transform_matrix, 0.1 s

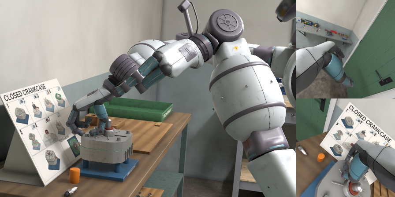R 784 133 980, 0 0 -100, 97 22 0, 6, tips 24 39 133, 27 77 135, 9 54 93. L 532 589 1232, 79 5 -61, 9 -100 4, 68, tips 21 2 153, 21 -118 155, 9 -54 93. Base. Camera 272 1553 1380, 21 -96 -17, -97 -23 7
right matrix: -0.224 0.975 -0.004 0.784 0.975 0.224 0.004 0.133 0.005 -0.003 -1.000 0.980; gripper: 0.006; thumb: 0.024 0.039 0.133; index: 0.027 0.077 0.135; middle: 0.009 0.054 0.093
left matrix: 0.603 0.086 0.793 0.532 0.082 -0.996 0.046 0.589 0.793 0.037 -0.608 1.232; gripper: 0.068; thumb: 0.021 0.002 0.153; index: 0.021 -0.118 0.155; middle: 0.009 -0.054 0.093
base: 0.000 0.000 0.000

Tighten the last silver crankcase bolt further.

right matrix: -0.216 0.976 -0.004 0.784 0.976 0.216 0.004 0.133 0.005 -0.003 -1.000 0.980; gripper: 0.002; thumb: 0.024 0.042 0.133; index: 0.027 0.073 0.135; middle: 0.008 0.054 0.092
left index: 0.021 -0.118 0.154
